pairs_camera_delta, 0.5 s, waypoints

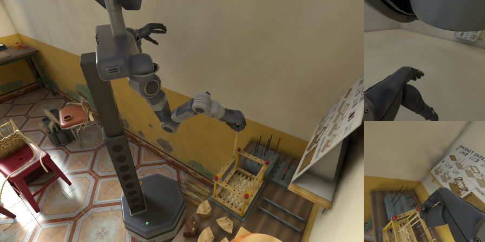R 250 35 954, 32 72 62, 95 -28 -16, 0, tips 16 44 122, 16 61 127, 5 51 122, -10 40 66, -21 39 60. L -132 -517 1287, 87 16 46, -49 32 81, 96, tips 15 12 123, 21 -106 124, 4 -106 125, -13 -107 122, -28 -104 102. Base. Camera 980, -5 -79 -62

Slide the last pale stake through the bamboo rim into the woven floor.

R: position x=-2 y=+1 z=+1 rotation rx=+0.4 ry=+0.1 rz=-0.2 thumb thumb_x=+0 thumb_y=+2 thumb_z=-1 index index_x=+0 index_y=-1 index_z=+0 middle middle_x=-1 middle_y=-2 middle_z=-1 ring ring_x=+0 ring_y=+0 ring_z=+0 little little_x=+0 little_y=+0 little_z=+0 | L: position x=+0 y=+0 z=+0 | base forward=+0 left=+0 turn_left=+0.0
